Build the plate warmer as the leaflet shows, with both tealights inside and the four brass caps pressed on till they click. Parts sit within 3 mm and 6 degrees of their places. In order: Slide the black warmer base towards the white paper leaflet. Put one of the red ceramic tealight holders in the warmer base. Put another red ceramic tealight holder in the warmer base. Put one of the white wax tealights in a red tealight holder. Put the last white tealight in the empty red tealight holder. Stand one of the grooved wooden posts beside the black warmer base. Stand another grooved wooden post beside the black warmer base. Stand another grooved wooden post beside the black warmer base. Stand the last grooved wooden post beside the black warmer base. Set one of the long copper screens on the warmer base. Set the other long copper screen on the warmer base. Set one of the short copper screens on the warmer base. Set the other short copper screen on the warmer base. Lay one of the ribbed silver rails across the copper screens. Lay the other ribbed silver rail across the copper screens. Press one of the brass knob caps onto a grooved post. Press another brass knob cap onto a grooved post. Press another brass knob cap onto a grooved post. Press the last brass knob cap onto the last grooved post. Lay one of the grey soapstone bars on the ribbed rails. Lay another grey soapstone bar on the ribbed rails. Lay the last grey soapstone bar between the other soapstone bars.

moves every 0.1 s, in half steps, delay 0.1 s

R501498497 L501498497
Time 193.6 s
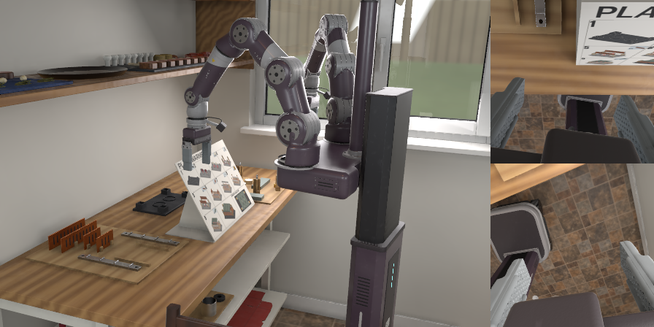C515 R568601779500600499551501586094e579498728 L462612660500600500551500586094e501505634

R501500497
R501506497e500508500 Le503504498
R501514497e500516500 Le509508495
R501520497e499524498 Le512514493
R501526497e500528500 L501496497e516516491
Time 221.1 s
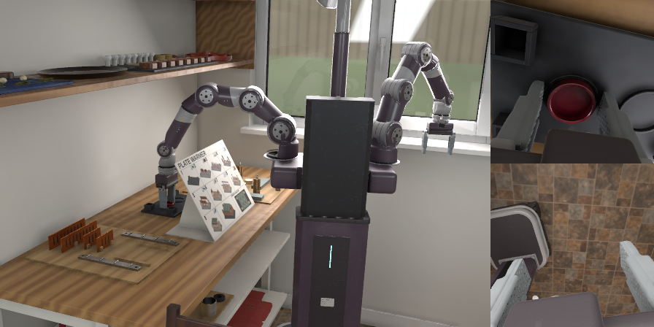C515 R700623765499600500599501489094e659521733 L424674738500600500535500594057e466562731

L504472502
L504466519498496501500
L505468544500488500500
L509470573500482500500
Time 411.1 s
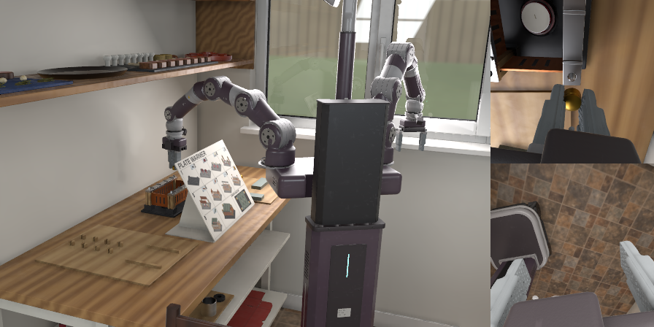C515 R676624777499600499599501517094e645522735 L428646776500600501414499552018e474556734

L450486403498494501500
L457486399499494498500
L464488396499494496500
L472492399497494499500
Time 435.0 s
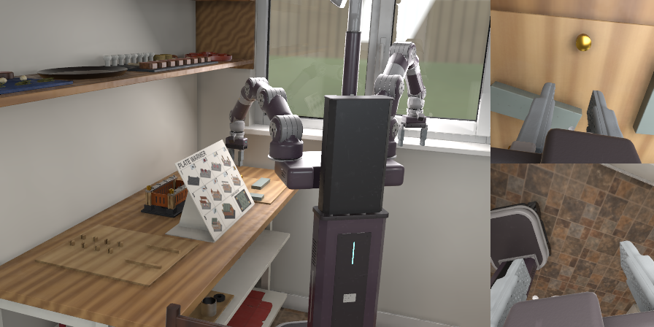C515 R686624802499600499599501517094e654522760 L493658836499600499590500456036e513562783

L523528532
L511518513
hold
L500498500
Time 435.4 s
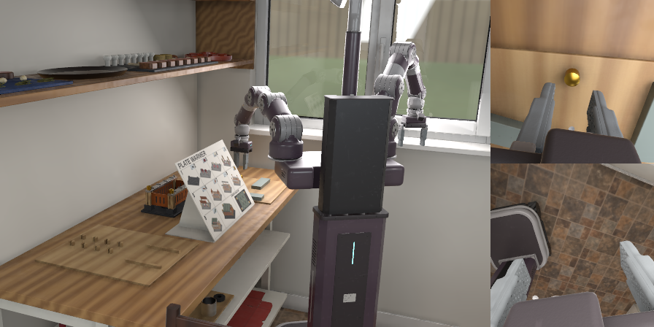C515 R686624802499600499599501517094e654522760 L499664844500600499590500456036e516571788

hold
L500500500
L498512501502502499500
L499526503
L501538502502500499500
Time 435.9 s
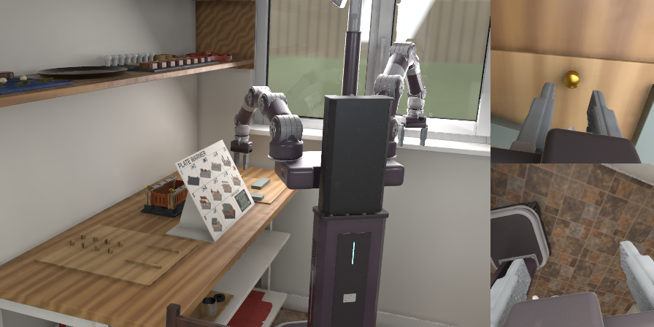C515 R686624802499600499599501517094e654522760 L499664845500600500590500456036e516571788

L501542502
L500536500
L501526497
L501512497
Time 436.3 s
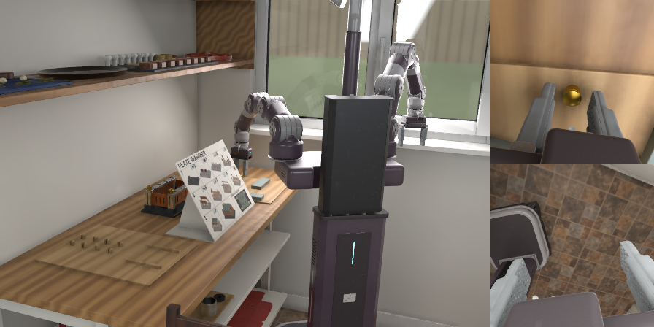C515 R686624802499600499599501517094e654522760 L499673846500600500590500455036e515578790

hold
hold
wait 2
L497498499
L497498497
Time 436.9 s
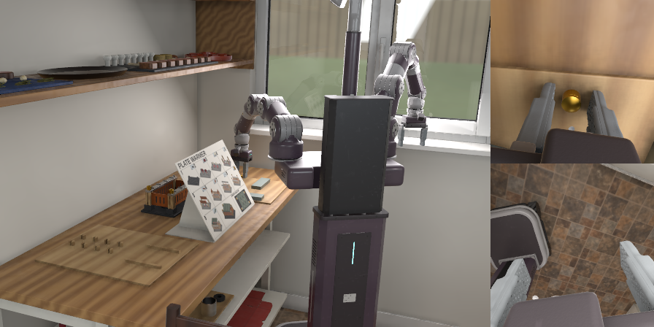C515 R686624802499600499599501517094e654522760 L499675845500600500590500455036e516579790

hold
hold
hold
L499498498500500500464
hold
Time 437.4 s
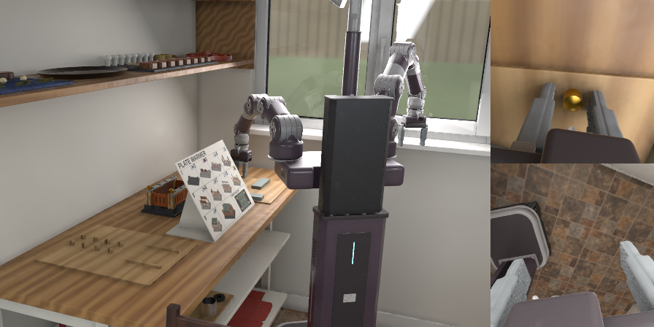C515 R686624802499600499599501517094e654522760 L499675845500600500590500455036e515579790

hold
hold
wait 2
L499484496
L492472490
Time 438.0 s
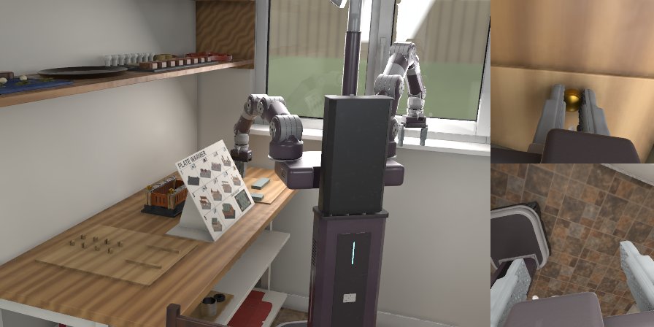C515 R686624802499600499599501517094e654522760 L499675845500600500590500455018e515579790

L475462473
L457460454
L440462437499502498500
L429466426
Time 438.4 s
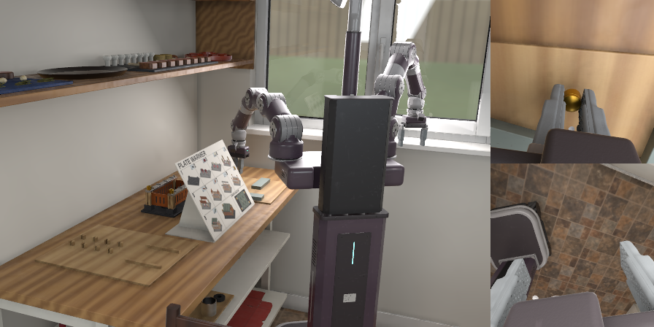C515 R686624802499600499599501517094e654522760 L494668841500600501590500455018e513571787

L423468422
L421472421
L421474421
L421474421498502501500
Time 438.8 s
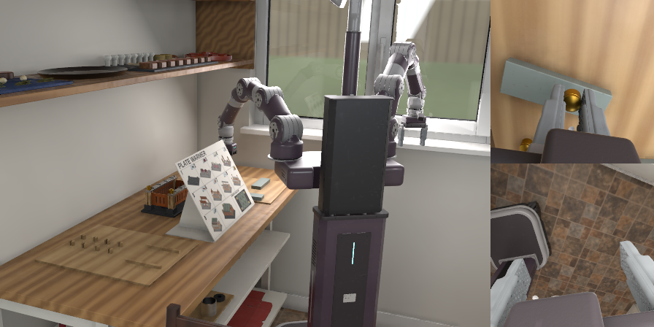C515 R686624802499600499599501517094e654522760 L479662826501600501589500455018e504561778

L422474420
L422474420
L422474420
L421474421498502501500
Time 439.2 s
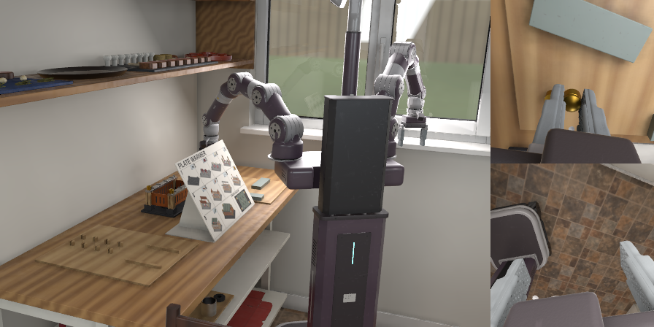C515 R686624802499600499599501517094e654522760 L465657811501600501589500454018e495555768

L421474421
L421474421
L421476421
L423478422
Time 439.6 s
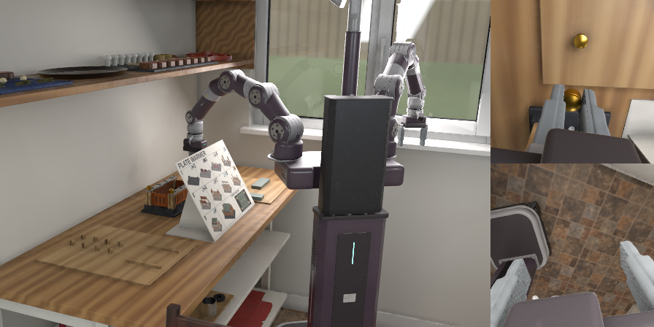C515 R686624802499600499599501517094e654522760 L446651794501600501588499453018e487552758

L424480424501502502500
L430486430
L448498447
L468508467498500501500
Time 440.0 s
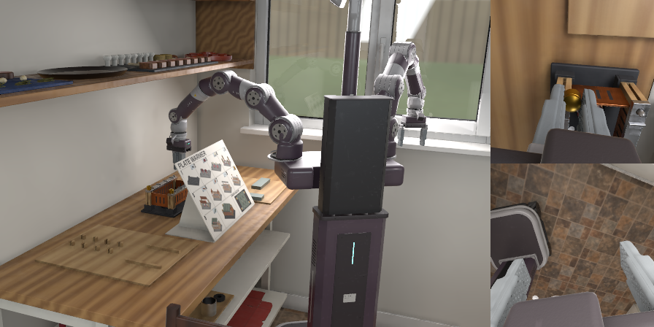C515 R686624802499600499599501517094e654522760 L431648778501600502588500452018e480552748

L485508484
hold
hold
hold
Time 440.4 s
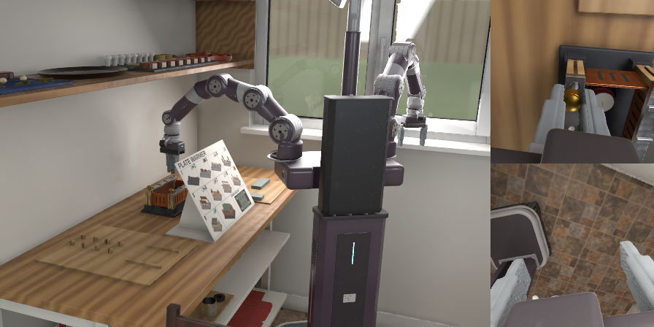C515 R686624802499600499599501517094e654522760 L426649774501600501588500452018e477555747

hold
hold
L504498499
hold
hold
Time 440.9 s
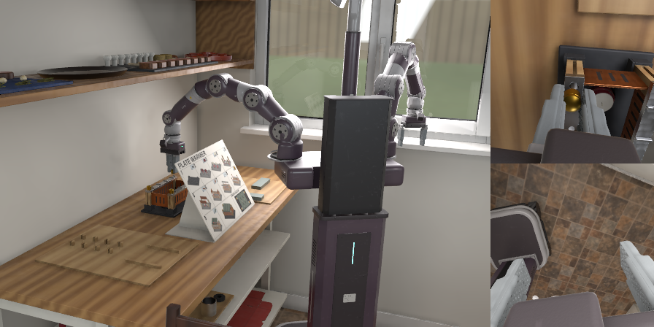C515 R686624802499600499599501517094e654522760 L427649774501600501588500452018e477554747

hold
L502498499
L506502498
L506506500499500503500
L504508499
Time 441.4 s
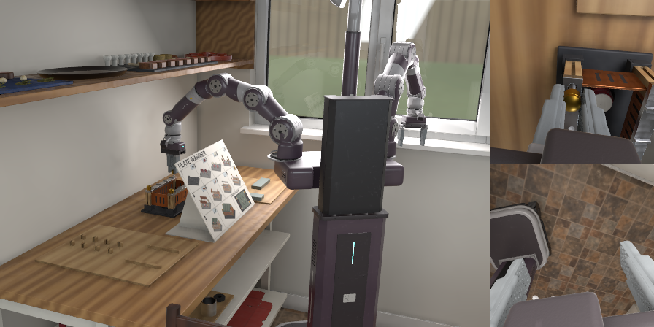C515 R686624802499600499599501517094e654522760 L427650774501600501588500452018e477554747

L504510499
L503510497
L501508497
hold
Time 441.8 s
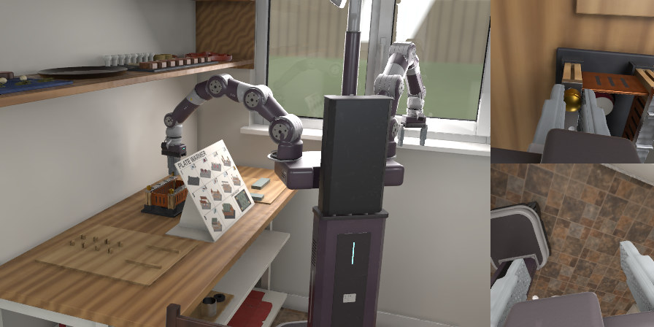C515 R686624802499600499599501517094e654522760 L427652774500600500588500452018e477555747

hold
hold
L502504499
L502512499
L501518497
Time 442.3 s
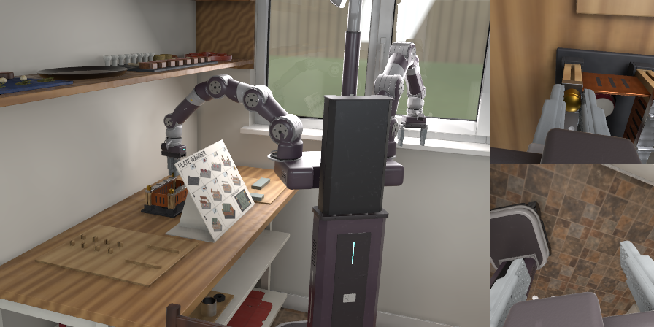C515 R686624802499600499599501517094e654522760 L427653774500600500588500452018e477556747

L503522497
L503522497
hold
L503508497
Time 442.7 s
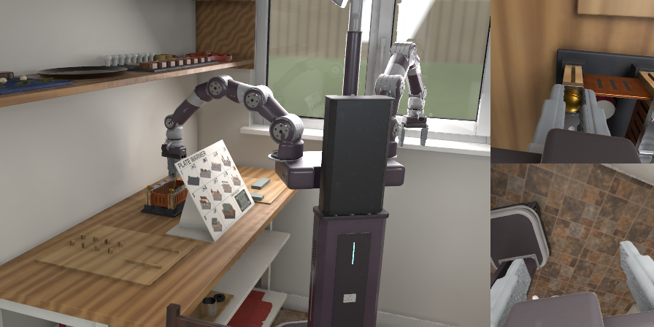C515 R686624802499600499599501517094e654522760 L427654774499600501588501452018e477557748

L503498497
L501496497
hold
hold
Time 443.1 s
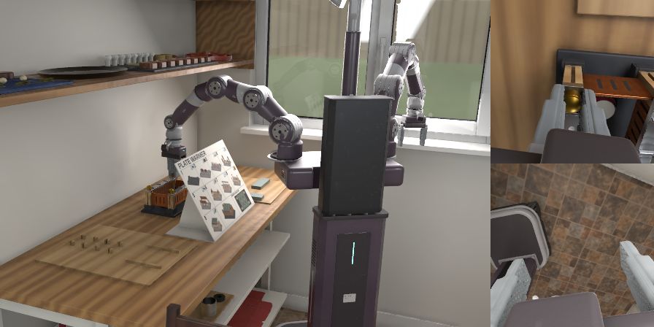C515 R686624802499600499599501517094e654522760 L427654774499600500588501452018e477556747

L504496499
hold
L503496497499500498511
hold
